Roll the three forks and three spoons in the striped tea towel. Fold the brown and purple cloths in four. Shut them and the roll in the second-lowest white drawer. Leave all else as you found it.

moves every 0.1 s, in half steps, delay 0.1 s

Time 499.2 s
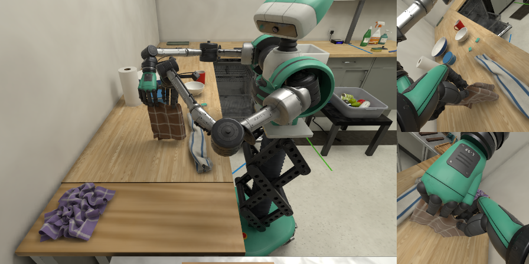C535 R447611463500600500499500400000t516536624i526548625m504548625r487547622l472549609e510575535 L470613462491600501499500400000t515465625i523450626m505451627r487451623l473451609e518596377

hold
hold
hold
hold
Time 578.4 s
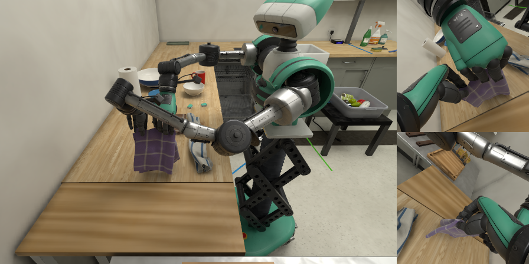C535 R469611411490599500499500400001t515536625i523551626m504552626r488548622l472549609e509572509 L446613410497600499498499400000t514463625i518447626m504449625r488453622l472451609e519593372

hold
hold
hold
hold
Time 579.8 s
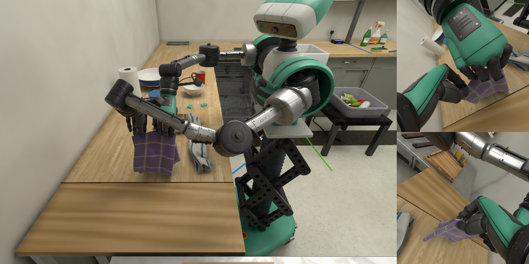C535 R470612407489599494498494400001t515536625i523552626m504552626r488548622l472549609e509573508 L446614406496600496498496400000t514463625i518447626m504449625r488453622l472451609e521593370

R502528507482500502500 L500526506487500502500
R499524521483500501500 L499522521490500502500
R501518528486500501500 L501518528490500502500
R501510534489500500500 L501510534493500502500
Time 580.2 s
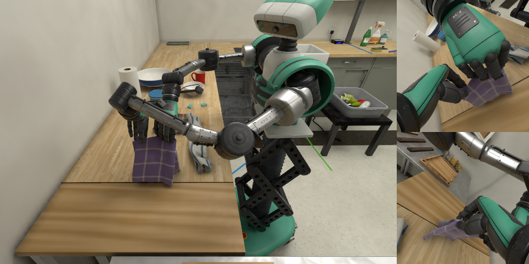C535 R470618406487597481498481402001t515536625i523552626m504552627r488548622l472549609e509580515 L446619406494599488498488401000t514463625i518447626m504449625r488453622l472451609e521594370

R502504537492500500500 L502504537496500502500
R502502540493500502500 L500502538496500502500e492498509
R500502541493500502500 L500502541496500502500
R500504541494500500500e506508546 L500502541496500502500
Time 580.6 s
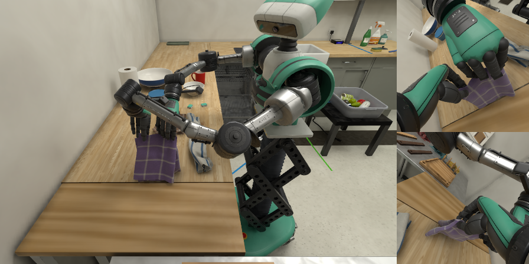C535 R470619414486596474498474404001t515536625i523552626m504552627r488548622l472549609e509584525 L447620413493598484498483401000t514463625i518448626m504449625r488453622l472451609e520595372

R502504540494500500500 L500502541496500502500
R502508540494500500500 L500506538496500502500
R502510537494500500500 L502508537
R502510537494500500500 L502510537497500503500
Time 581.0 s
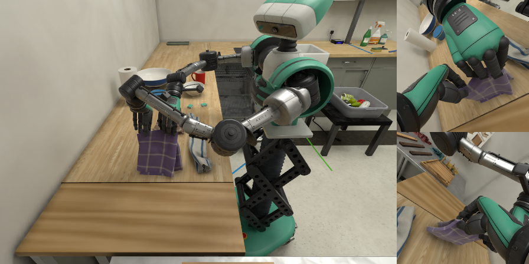C535 R470620422485594470498469405001t515536625i523552626m504552627r488548622l472549609e511586535 L447621421492598480499480402000t514463625i518448626m504449625r488453622l472451609e518595375

R502510537496500502500 L500512535
R500512535496502502500 L500512535497502503500
R500514533 L501514534
R501518531497500500500 L501516531499500501500
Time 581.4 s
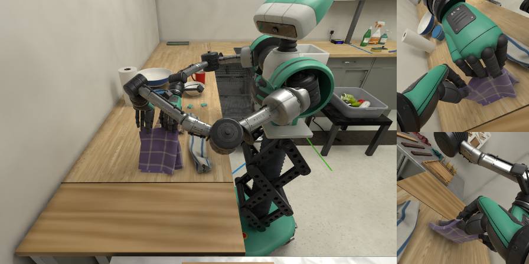C535 R470622429484593467498466406001t515536625i523552626m504552627r488548622l472549609e514590542 L447624429491597479498478402000t514463625i518448626m504449625r488453622l472451609e517597379

R501520531497500500500 L501520531499500501500
R503522530497500500500e515510528 L500522530
R501524528 L501524528
R501526528499500501500 L501524528499500501500
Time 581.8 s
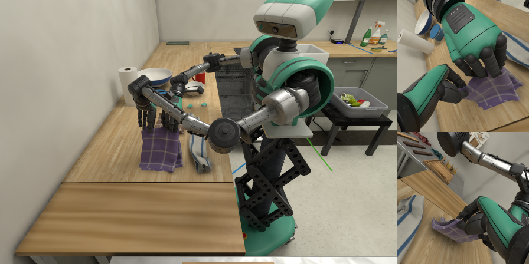C535 R470627436483592465498464407001t515536625i523552626m504552627r488548622l472549609e517593548 L447628435490597477498477403000t514463625i518448626m504449625r488453622l472451609e516598382

R501526528 L500526527
R501526528496500502500 L500526527
R500526527 L501526528499500501500
R500526527 L500526527
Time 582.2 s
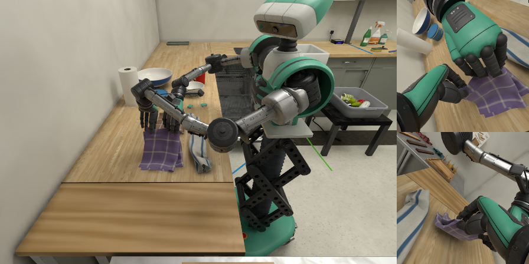C535 R470632442482591463499463407001t515537625i523552626m504552627r488548622l472549609e520596553 L447633441489597477498476403000t514463625i518448626m504449625r488453622l472451609e516600385

R501524525499502501500 L500526527
R503526527 L501526525499502501500
R503526527497500500500 L501526525
R500524527497500500500 L500524527
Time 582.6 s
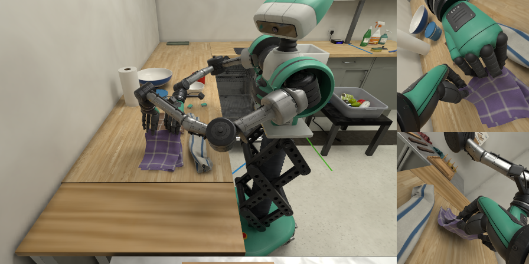C535 R470638447481591463498461408001t515537625i523552626m504552627r488548622l472549609e524599557 L447639447488596476498475403000t514463625i518448626m504449625r488453622l472451609e515602388

R501526525497500500500 L500526527500500503500
R501526525497500503500 L503526527
R503526527 L503526527499500501500
R503526527497500500500 L500524527
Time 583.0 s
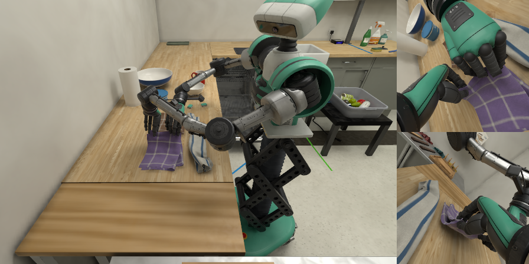C535 R470643453481590461498460409001t515537625i523552626m504553627r488548622l472549609e528603560 L447644452487596475498475403000t514463625i518448626m504449625r488453622l472451609e515604392

R500526527 L500526527
R500526527e516508512 L500526527
R500524527e515506514 L500526527
R501524528497500500500e516510512 L500524527
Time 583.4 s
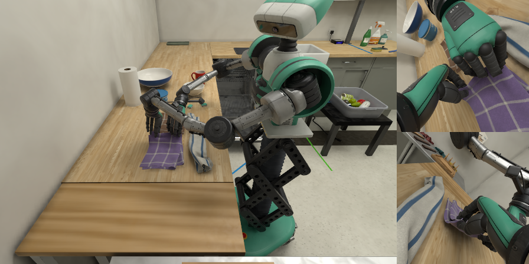C535 R470649458480589459498458409001t515537625i523552626m504553627r488548622l472549609e532606562 L447650458487596475498474403000t514463625i518448626m504449625r488453622l472451609e515606396

R501524528 L501524528
R500520530 L500520530
R500520530 L500520530
R501516525 L501514525
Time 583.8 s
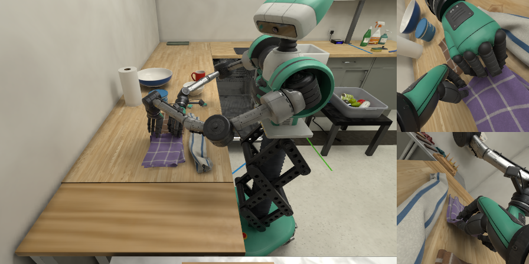C535 R470654464480589458498457410001t515537625i523552626m504553627r488548622l472549609e535608565 L447655464487596475498474403000t514463625i518448626m504449625r488453622l472451609e515607401

R502512518 L502510518
L500506508
R500502503
hold
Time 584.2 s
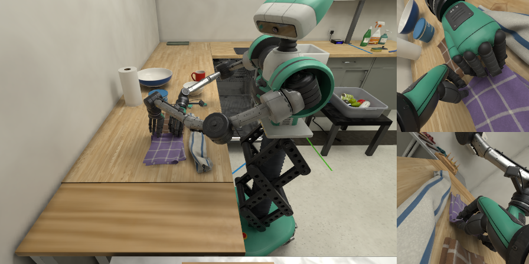C535 R470656468480589458498457410001t515537625i523552626m504553627r488548622l472549609e537609566 L447658468487596475498474403000t514463625i518448626m504449625r488453622l472451609e514607405

L500498500
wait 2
R500498500t502523491i497489496m500493496r500501500l500502500 L500498500t503478491i501511495m500505497r500498500l499498500
R500496500t501509496i498502499m500503498r499510501l499507501 Lt502493496i502499498m500494499r500492500l498492501
R500494503t500493499i498514500m500510498r500516500l499518501 L500496503t501509499i503485500m500485500r499482501l499480501
R500494503t500486499i499517500m500515499r500517500l500519500 L500494503t501516500i502482500m500481500r500480500l500479500
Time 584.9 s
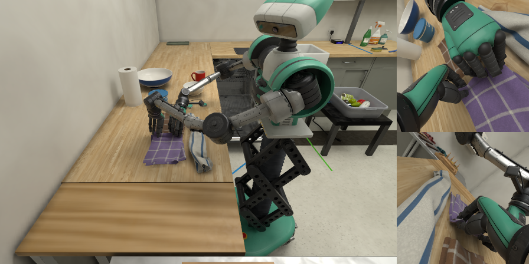C535 R470656468480589458498457410001t515537625i523552626m504554626r487550622l472552609e537609566 L447657468487596475498474403001t514462624i519447626m504447625r488451622l472448609e514607405

R500494503t500482500i499518499m500515499r501510499 Lt500519501i501482500m500484500l501487499
Rt500490500i499509499m500509500r500509499l501507499 L501496501t500511501i500491500m500492500r501491499l501492499
Ri500503499l501504500 Lt500503500i500497500r500494500
Rt500501500i500499500r500504500l501503500
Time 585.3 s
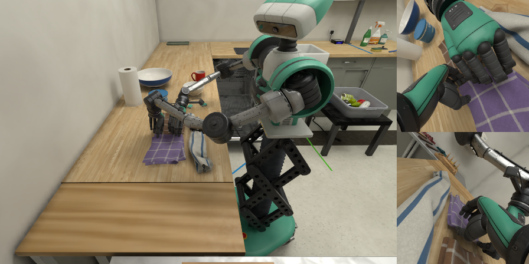C535 R470655469480589458498457410033t515523624i521571625m504570625r488567622l472570609e537609567 L447657469487596475498474403036t515479624i521427625m504428625r488431622l472429609e514607405

Li500501500l501498500
hold
hold
R500474500504502498500 L498476496504498498500
R500448503508504497500 L497450492508496497500
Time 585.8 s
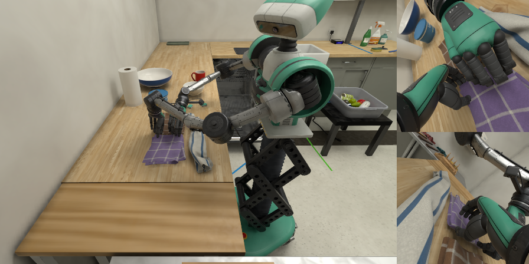C535 R470655469480589458498457410032t515523624i521570625m504570625r488571621l473573609e537609566 L447656469487596475498474403036t515479624i521428625m504428625r487427622l473425609e514607405

R500432506511506497500 L498430485513490498500
R502438510513510495500e488446519 L500428476515484498500
R502452518508518494500 L503436462515478498500e508496444
R505470529501526496500 L505450450514472499500
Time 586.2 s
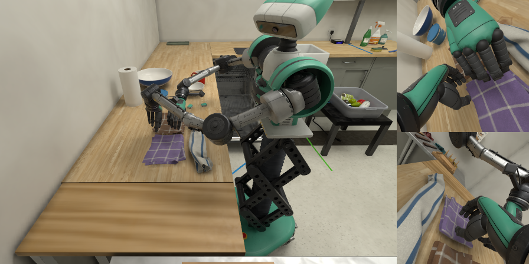C535 R470644470481592466493464407032t515524624i521570625m504570625r488571621l473573609e535600570 L447644466490598482505483402036t515479624i521428625m504428625r487427622l473425609e514605400

R510480539497530497500 L509460440513470501500
R515482546497530497500 L513466433511468500500
R516486550497530497500 L514470426511468500500
R515490549497530497500 L515474424513468501500
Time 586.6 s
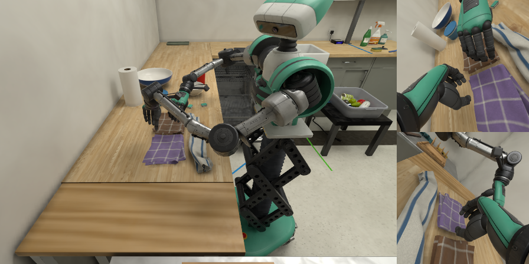C535 R472638478477592470474464411032t515524624i521570625m504570625r488571621l473573609e542593578 L448635454492599490526492404036t515479624i521428625m504428625r487427622l473425609e518607385

R513492545497530497500 L515476427513470501500
R512494541498530496500 L514480434513470501500
R508496532497530497500 L513484447511468500500
R505498521497530497500 L514488456510468501500
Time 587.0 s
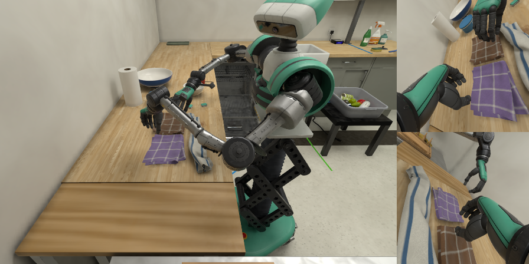C535 R475637488472592473454463419032t515524624i521570625m504570625r488571621l473573609e551589584 L451630440492600498547502412036t515479624i521428625m504428625r487427622l473425609e527610371

R503498514496528499500 L511488464507468501500
R500500511496528502500 L511490470504468501500
R500500508496528502500 L512490473503466503500
R500500508496528502500 L512492473503466503500
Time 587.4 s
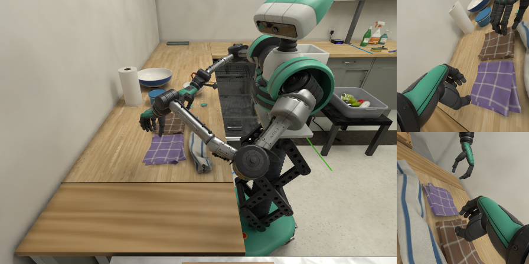C535 R475636492468592477439461431032t515524624i521570625m504570625r488571621l473573609e556590586 L454627432492600502566507425036t515479624i521428625m504428625r487427622l473425609e535611364

R500500508496528502500 L513492474503466503500
R499500507496528502500 L512492475503466503500
R497500506496528502500 L512492478504466504500
R499500504494528503500 L510492480504468504500
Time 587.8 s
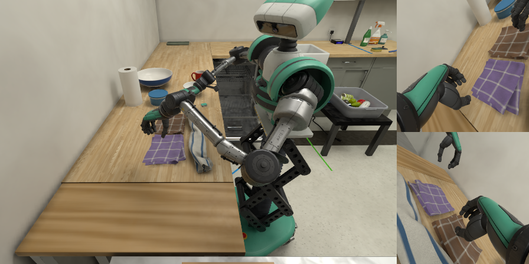C535 R475636494463591481427458446032t515524624i521570625m504570625r488571621l473573609e559594586 L456626426489599502582511444036t515479624i521428625m504428625r487427622l473425609e540611359

R496500504497528503500e494520492 L512494481503468503500
R496502504497528503500 L511494483503466503500
R494502503496528502500 L511496485503466503500
R494502503496528502500 L511498488503466503500
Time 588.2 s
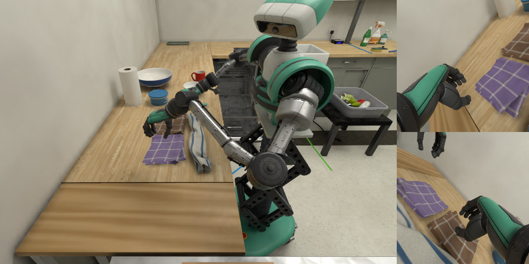C535 R474637495458589486418455463032t515524624i521570625m504570625r488571621l473573609e558598584 L458624422485599502593514466036t515479624i521428625m504428625r487427622l473425609e544611357

R492502500496528502500 L511498491503466503500
R492502500497528503500 L511498494503468503500
R493502499497522503500 L508498497501474501500
R496502499499516501500 L507498498501482501500
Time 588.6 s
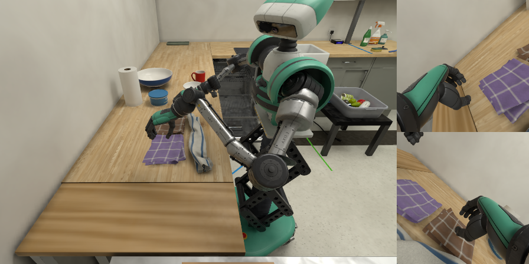C535 R473637496454589492413453482032t515524624i521570625m504570625r488571621l473573609e555605580 L460624420483599501598517490036t515479624i521428625m504428625r487427622l473425609e545613357

R497502500 L503498500501490501500
R499500499500504500500
R500500500 L500500500
hold
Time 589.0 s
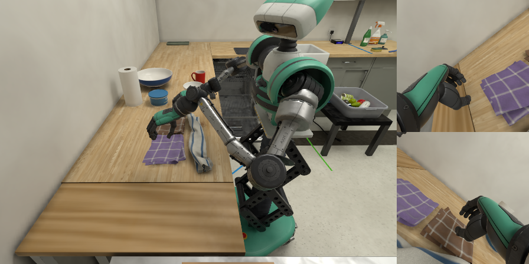C535 R472637496453588494412453489032t515524624i521570625m504570625r488571621l473573609e554608578 L461624420482598501598518499036t515479624i521428625m504428625r487427622l473425609e545614358

hold
B495500500
B486499500
B476498500
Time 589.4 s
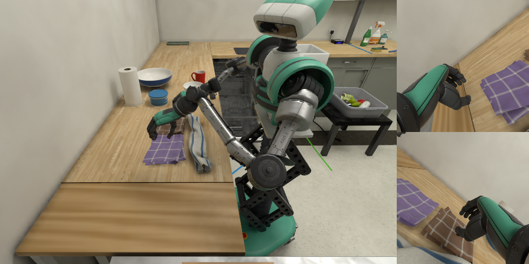C535 R472638496454588495412453490032t515524624i521570625m504570625r488571621l473573609e554608578 L462624420483598501598517499036t515479624i521428625m504428625r487427622l473425609e545614358

B466497500
B457497499
B449497499
B442496499
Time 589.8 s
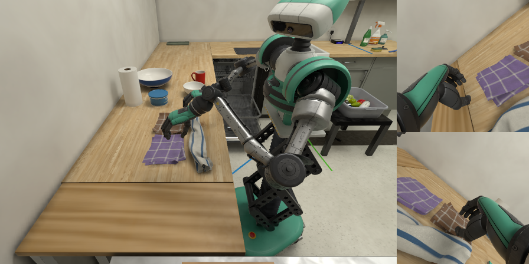C535 R488638497453588495412453490032t515524624i521570625m504570625r488571621l473573609e568608579 L477624421482598501598518499036t515479624i521428625m504428625r487427622l473425609e558614359

B437495500
B433495499
B430495499
B428495499
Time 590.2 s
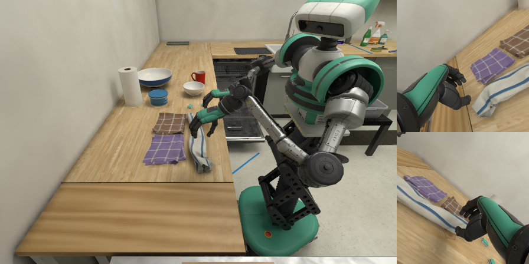C535 R515638498453588495412453490032t515524624i521570625m504570625r488571621l473573609e594608580 L504624422482598501598518498036t515479624i521428625m504428625r487427622l473425609e584614360

B429495500
B432495499
B436495499
B440496499
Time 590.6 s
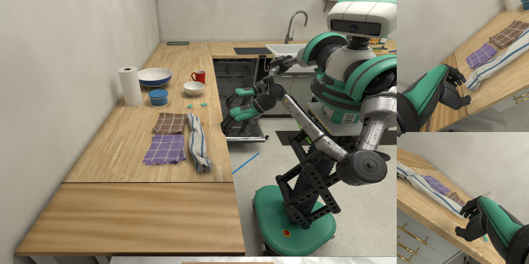C535 R545637500453588495413453490032t515524624i521570625m504570625r488571621l473573609e623608582 L534623424482598501598518498036t515479624i521428625m504428625r487427622l473425609e613614362

B447496500
B455497500
B464498500
B473498499
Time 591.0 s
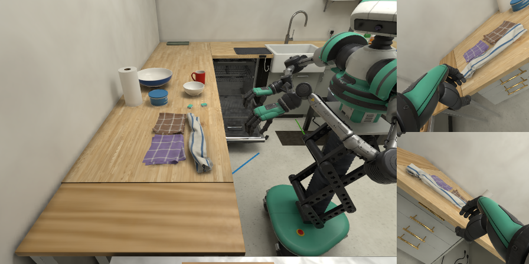C535 R566637501453588495413452490032t515524624i521570625m504570625r488571621l473573609e646608583 L555623425482598501598518498036t515479624i521428625m504428625r487427622l473425609e635614363

B483498500
hold
hold
hold
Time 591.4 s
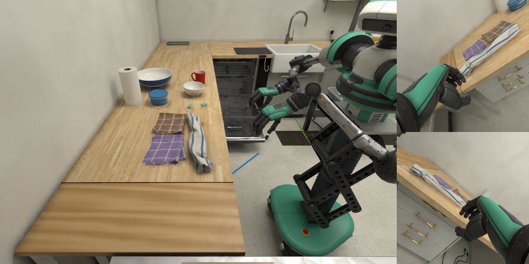C535 R572637502453588495413452490032t515524624i521570625m504570625r488571621l473573609e654608583 L561623426482598501598518498036t515479624i521428625m504428625r487427622l473425609e644614364

hold
hold
hold
hold
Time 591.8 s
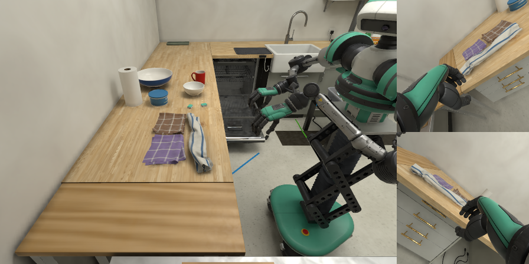C535 R572638501453588495412453490032t515524624i521570625m504570625r488571621l473573609e654608583 L560624425482598501598518498036t515479624i521428625m504428625r487427622l473425609e643614364

hold
hold
R500502500 L500502500
R500508500e504516498 L500508500e500512503
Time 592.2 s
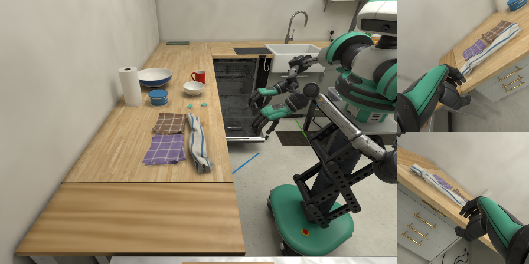C535 R571638501453588495412453490032t515524624i521570625m504570625r488571621l473573609e654608583 L560624426482598501598518498036t515479624i521428625m504428625r487427622l473425609e643614364

R500516500e507532495 L500516500e499526504
R501526499e507546495 L500526500e497536506
R500530500e507550495 L500532500e496542504
R499538501e506556497 L500540500e496548504
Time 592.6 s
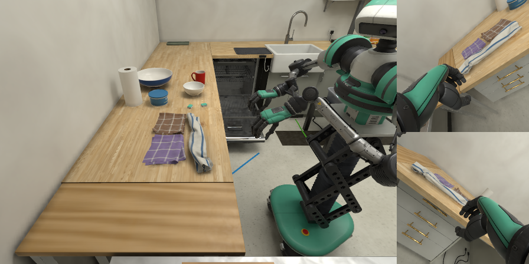C535 R572642501453588495412453490032t515524624i521570625m504570625r488571621l473573609e655613583 L560628426482598501598518498036t515479624i521428625m504428625r487427622l473425609e643619364

R500546500e506560497 L500544500e496554504
R501552499500500500500e507564495 L500550500e497556503
R500554500e507564495 L500554500e500556503
R500548500e504560496 L500550500e496554502
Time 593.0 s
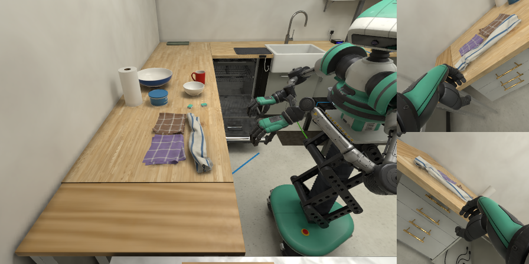C535 R572652501453588495412453490032t515524624i521570625m504570625r488571621l473573609e656626582 L560638425482598501598518498036t515479624i521428625m504428625r487427622l473425609e643629365

R500544500e503558497 L500546500e493552502
R500542500e500556497 L500544500500500497500e493552502
R500544500e500554497 L500544500e493550502
R500544500e500554497 L500544500500500500500e494550500
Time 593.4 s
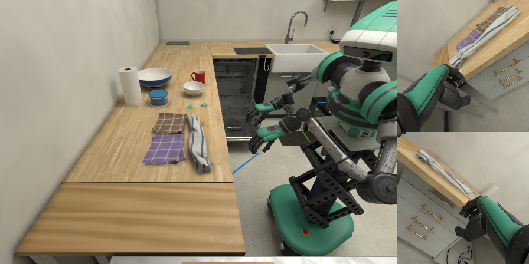C535 R571662501453588495412453490032t515524624i521570625m504570625r488571621l473573609e657638581 L560649425483599501599517498036t515479624i521428625m504428625r487427622l473425609e642641365

R500544500500500497500e499554499 L500542500e494552500
R500544500e499554499 L500544500e493552502
R500542500500500500500e499554499 L499542501e492550500
R500544500e501556499 L500544500e492552500
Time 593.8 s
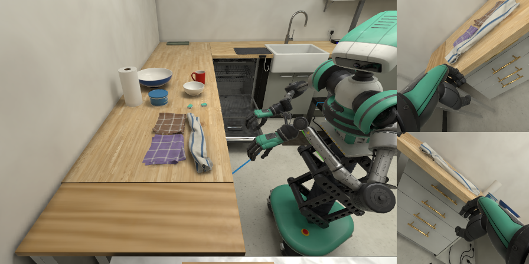C535 R572672501454589495412454490032t515524624i521570625m504570625r488571621l473573609e657650581 L560658425483599501599517498036t515479624i521428625m504428625r487427622l473425609e641652365

R500542500e499556499 L500542500e492552500
R500542500e499554499 L500542500e489552500
R499550501500500497500e499556499 L500544500e490552502
R499560501e496556499 L500544500e489554500
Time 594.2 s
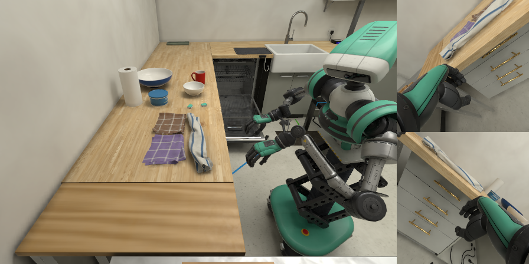C535 R571681501454589495412454490032t515524624i521570625m504570625r488571621l473573609e657661581 L560667426483599501599517498036t515479624i521428625m504428625r487427622l473425609e640662365

R499570499500500494500e494556500 L500546500e489556500
R499578499500500492500e493556499 L500546500e489556500
R497576500500500492500e493556499 L500544500e487556502
R499578501500500492500e494556500 L500544500e485556502
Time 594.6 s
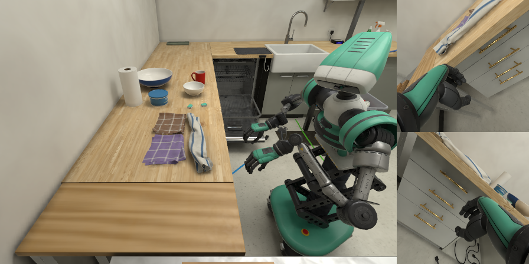C535 R571696501459591495410458490032t515524624i521570625m504570625r488571621l473573609e656673581 L560677425483599501599517498036t515479624i521428625m504428625r487427622l473425609e638674365

R500580500500500492500e494558500 L501546501500500497500e485558502
R500582500500500492500e494558500 L500548500e485558502
R501580499500500492500e493558499 L497552500500500497500e487558502
R503578500500500492500e494556500 L497562500498500496500e490560502
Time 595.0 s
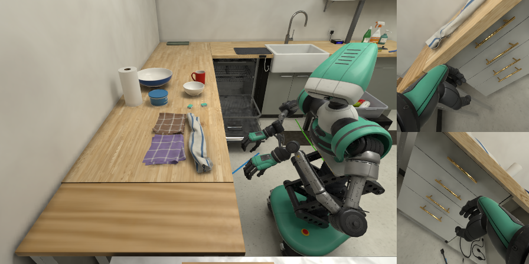C535 R571713501464593494407464490032t515524624i521570625m504570625r488571621l473573609e655685581 L560687425484599501599516498036t515479624i521428625m504428625r487427622l473425609e635686365

R503580500500500492500e494556500 L494576500498500493500e493560502
R503584500501500490500e494556500 L494584500500500492500e496562499
R503584500501500490500e493558499 L494586500501500490500e496562499
R504582501500500492500e494558500 L494586500501500490500e494562500
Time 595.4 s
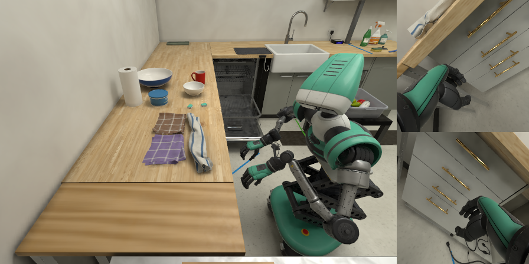C535 R572731501471595495405470490032t515524624i521570625m504570625r488571621l473573609e653697580 L559703426489599501599511498036t515479624i521428625m504428625r487427622l473425609e633699366

R506586500498500490500e496558502 L496592499500500489500e494564500
R507584501500500489500e494560500 L497590500498500490500e494564500
R506574500501500490500e492558500 L497580500500500492500e492564500
R506560500500500492500e489554503 L497562500501500493500e485560502
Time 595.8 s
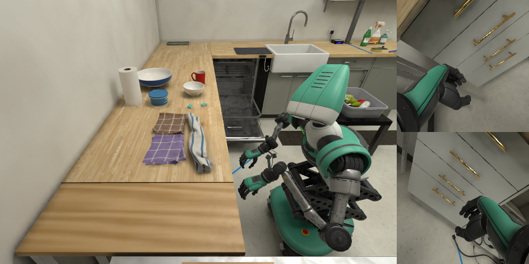C535 R573748501478597494403477490032t515524624i521570625m504570625r488571621l473573609e652709581 L559721426497600500600503498036t515479624i521428625m504428625r487427622l473425609e632712366

R506544500500500494500e493540502 L500546500500500494500e489544500
R503528500e497522500 L500530500e494524500
R503510500
hold
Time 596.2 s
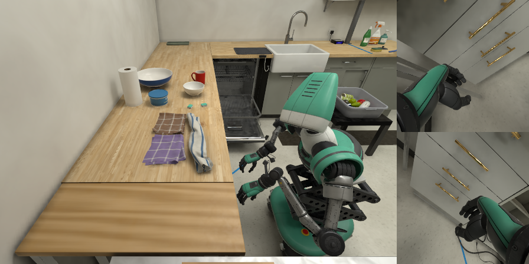C535 R574756501481598494402480490032t515524624i521570625m504570625r488571621l473573609e650718581 L558730426499600500600501498036t515479624i521428625m504428625r487427622l473425609e630722366

hold
L500506500500500497500
L500504500
R499502499t500502500i500498500m500498500r500497500l500498500
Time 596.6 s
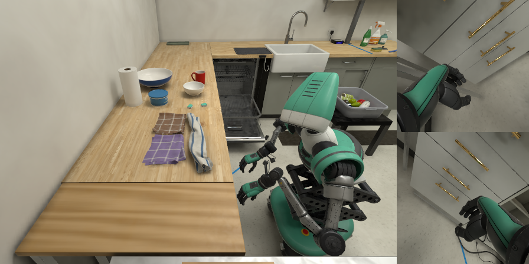C535 R574757501481598494402480490032t515524624i521570625m504570625r488571621l473573609e651717581 L558730426500600500600500498036t515479624i521428625m504428625r487427622l473425609e630722366

R487498488500502500500i500499500m499500500l500497500
R471496479500504503500t501509498i500495499m500498499
R453494468502504507500t500499500i500501500m500501500
R439492460503504508500t500506499i500497499m500498500
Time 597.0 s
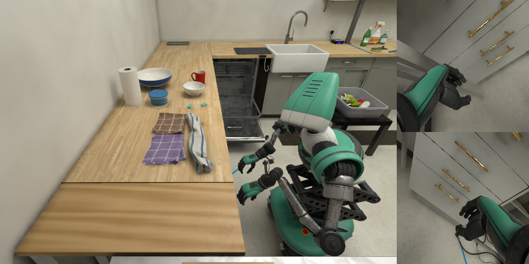C535 R570756498480598495403479492025t515528623i521567625m504569624r488568621l473570609e649721578 L558730426500600500600500498036t515479624i521428625m504428625r487427622l473425609e630722366

R432492456503506508500t499497502i500500501m500500501
R429494459502506510500t500502500i500499500
R428496463500506508500t501510497i500494499m500497499e448526444
R426498468500506508500t500499500i500501500m500498500e448518450
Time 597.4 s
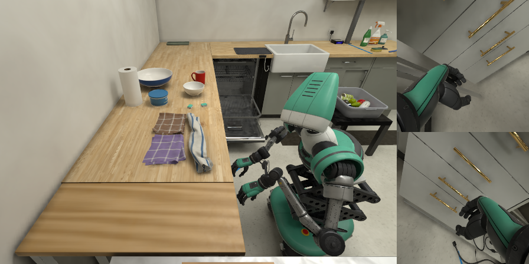C535 R556755490474596498404473495025t515528624i521567625m504569625r488568621l473570609e640731564 L558730426500600500600500498036t515479624i521428625m504428625r487427622l473425609e630722366

R427500471500506508500i500502501m500499500e451512450
R425502472502506507500e454508452
R424504476500504506500
R424508479500504506500
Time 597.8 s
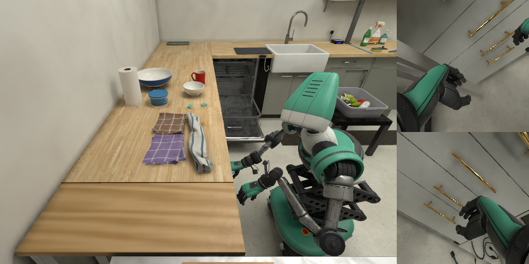C535 R539754484469595500405469499025t515527624i521568626m504567625r488568621l473570609e629734554 L558730426500600500600500498036t515479624i521428625m504428625r487427622l473425609e630722366

R437510486
R454506491499502504500
R476504497t500499500
hold
